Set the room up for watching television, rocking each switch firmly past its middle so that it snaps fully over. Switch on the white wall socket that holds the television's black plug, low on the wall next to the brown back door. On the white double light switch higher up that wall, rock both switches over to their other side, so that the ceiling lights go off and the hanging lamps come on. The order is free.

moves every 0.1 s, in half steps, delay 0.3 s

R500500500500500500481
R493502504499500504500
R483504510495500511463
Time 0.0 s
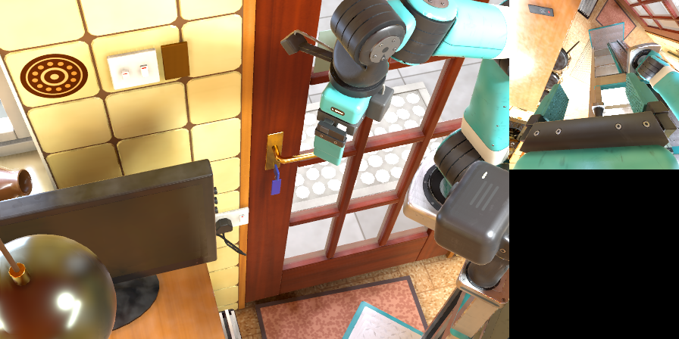C557 R535687389500600500550500586094e598671420

R470508518492500521500
R460510524490500528481
R450512527488500534500
R443514531489502538481
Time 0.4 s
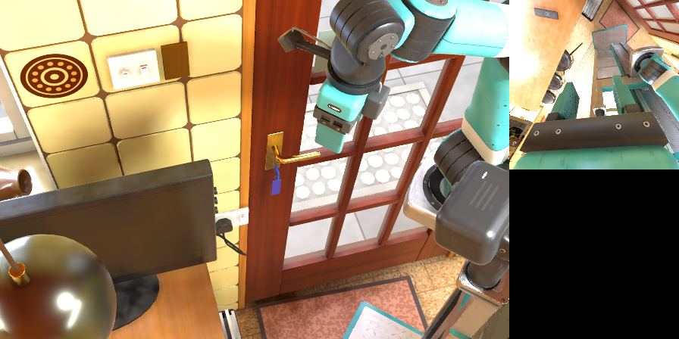C557 R533687391495600498550505586056e599671421

R442516535493502540500
R436518540496502541483
R432520547500502542500
R431522551502504542500
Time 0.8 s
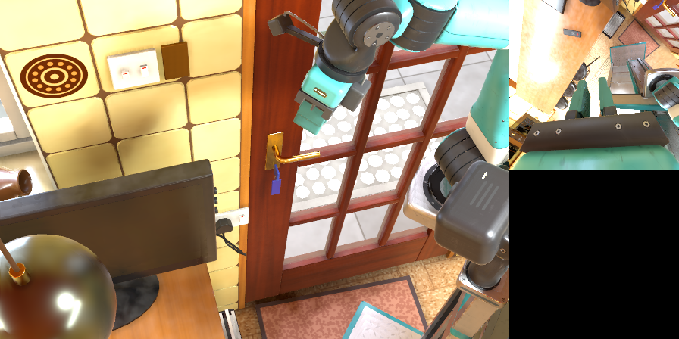C557 R522690396471595490548523585018e605670424

R430528555507506542500
R426532560511508541500
R423540565517508536500
R420548573520510531500
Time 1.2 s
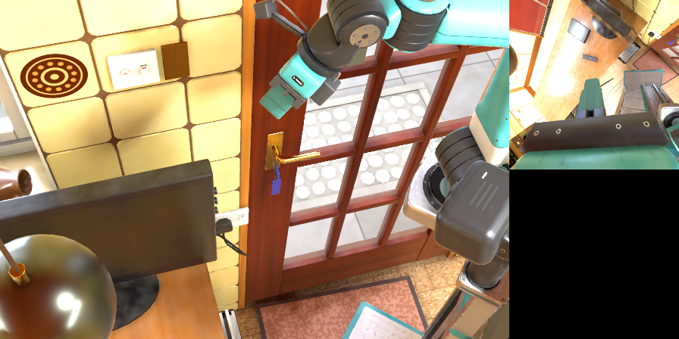C557 R508695406445583491540536584000e610670425

R419556576524512524500
R426560576526512518500
R430566575526512512500
R434568575525512507500
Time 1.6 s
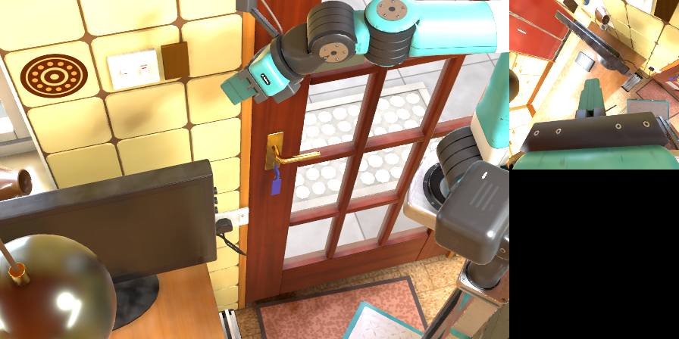C557 R493703419427568504537535586000e608670425

R434572577526512503500
R436574577527512500500
R444568569524510497500
R449566566523510494500
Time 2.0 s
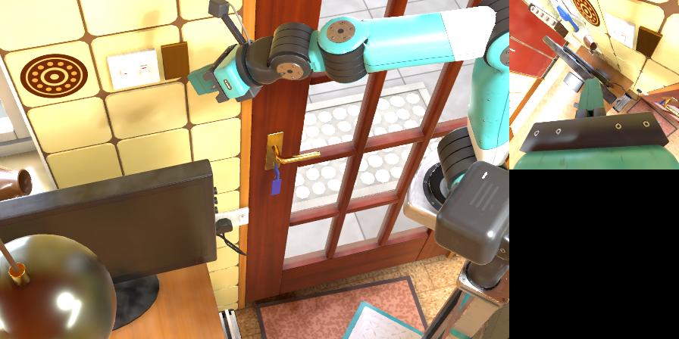C557 R478716435423560522542522588000e595671424

R459558555520508495500
R469544543516506496500
R480528525509504498500
R489516516504504499500
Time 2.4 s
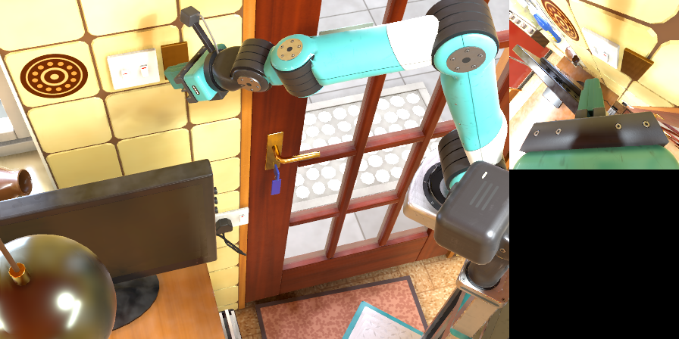C557 R467730449427558537549506587000e578675424

R494508505502502499500
hold
R500500500
hold
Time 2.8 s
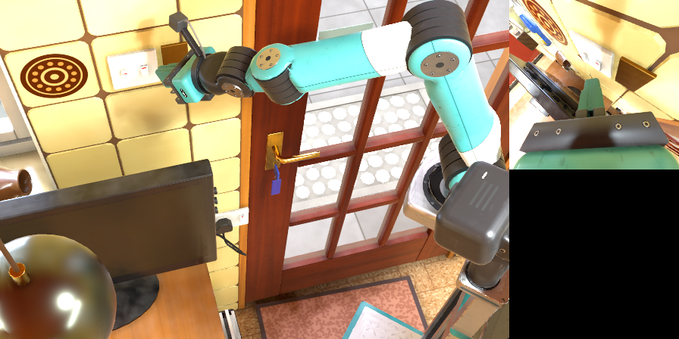C557 R464735454429556542551500586000e570679425

hold
R494510498
R484524497
R473540498
R466548501
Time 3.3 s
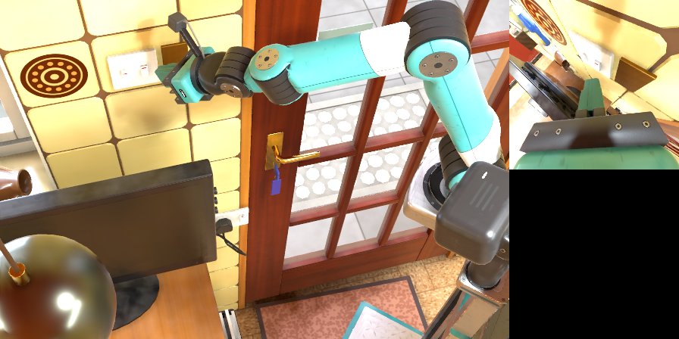C557 R463736454429556542551500586000e570679425

R469542506
R480526513
R492510519
R494506519
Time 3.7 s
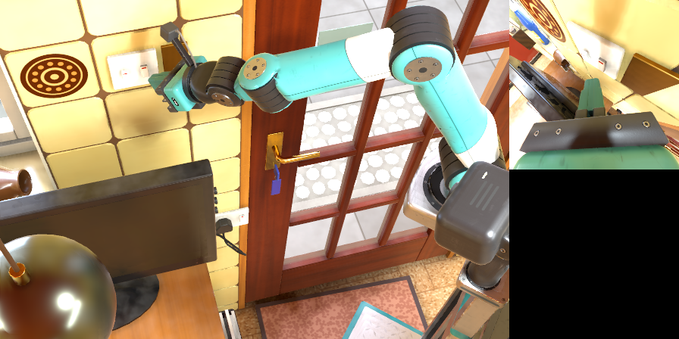C557 R459743454429556542551500586000e563682425

R496504513
R497504510
R499504510
R499506512
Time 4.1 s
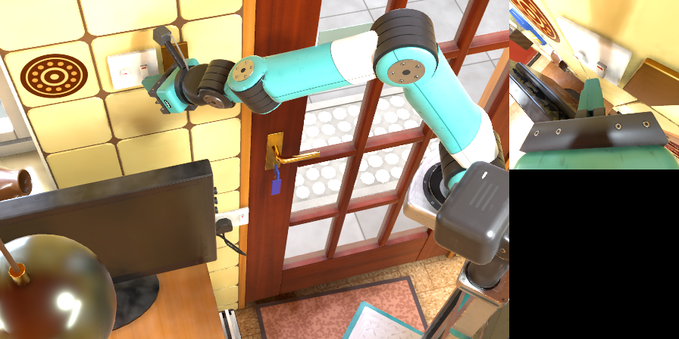C557 R456746458429556542551500586000e560685426

R498508514
R496510515
hold
hold
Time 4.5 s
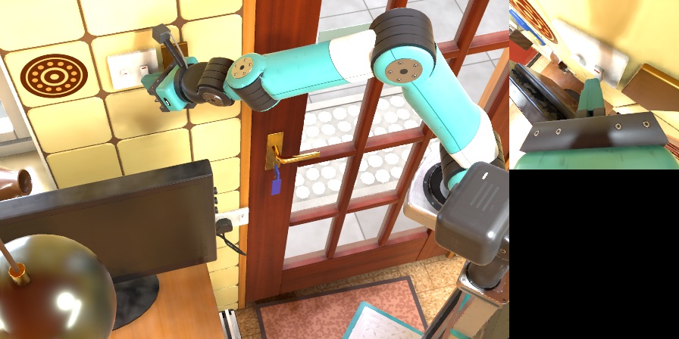C557 R455747459429556542551500586000e559685427

R498506506
R503504490
R503500474
R492492464
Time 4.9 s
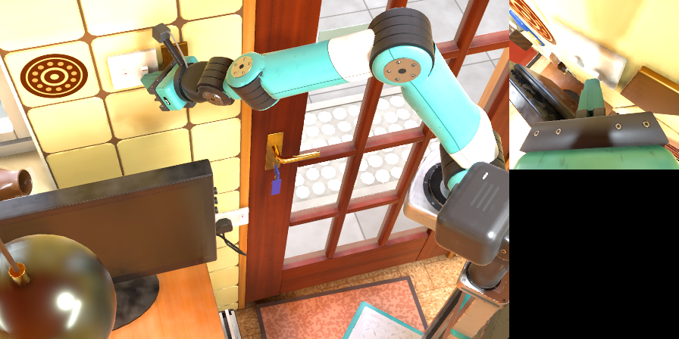C557 R455747460428556542551500586000e559685427

R474482469
R461482484
R459484498
R470490510
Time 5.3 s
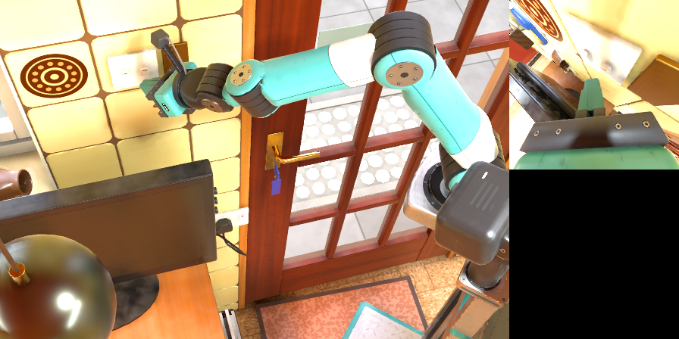C557 R454746455429556542551500586000e559685425

R484496518
R493498523
R493498523
R494500519
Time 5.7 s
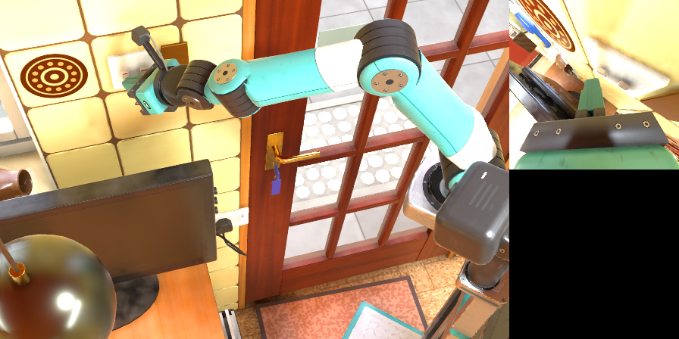C557 R447744455429556542551500586000e554688425

R496500515
hold
hold
R505502489
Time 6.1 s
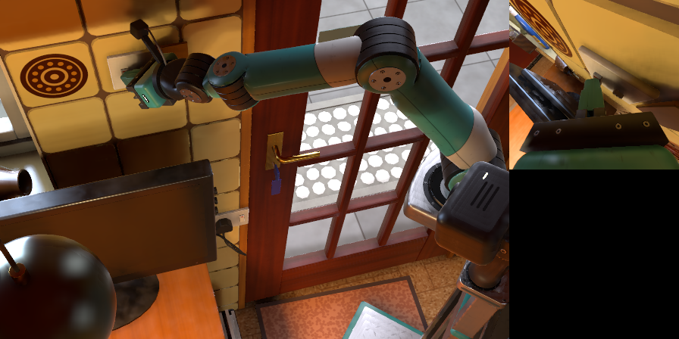C557 R447743457429556542551500586000e553689426

R516500473
R542500471499504498500
R568500482499506496500
R593504488498508491500
R610510488498510491500
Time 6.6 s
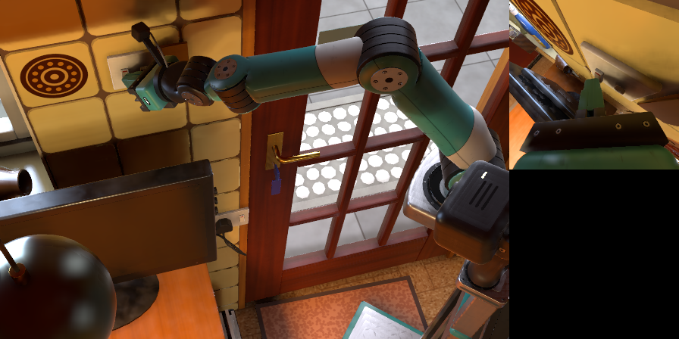C557 R448743455429556542551500586000e555688425

R615520492500510492500
R614530496502510492500
R608544500502512492500
R604556501504512493500
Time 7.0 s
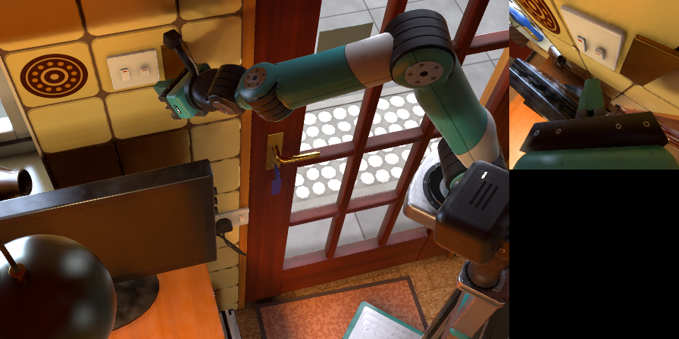C557 R465744452434560546556498583000e566681423

R590570505504512493500
R584580506506512493500
R576592505507510492500
R562598503505510491500
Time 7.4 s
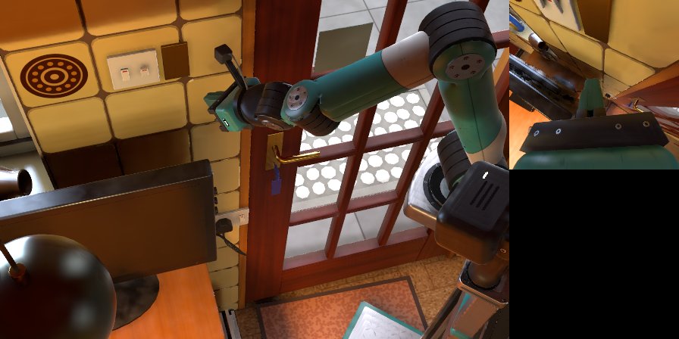C557 R488753452440561551562494579000e577676421

R549604504504508493500
R541606502504508493500
R534612499503506490500
R523614498502506492500
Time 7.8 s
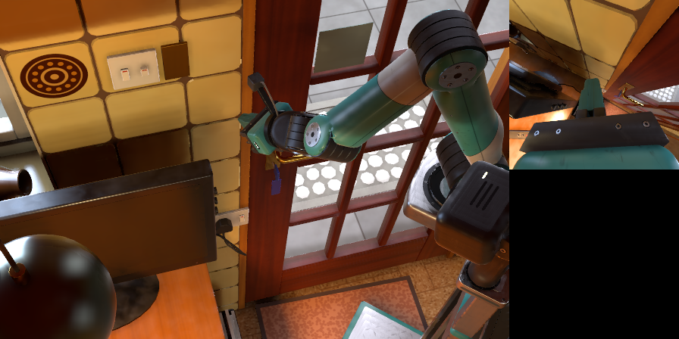C557 R503771453447562558567488574000e571678418

R517616499502504494500
R511616497502504494500
R507616496
R505616497499502496500
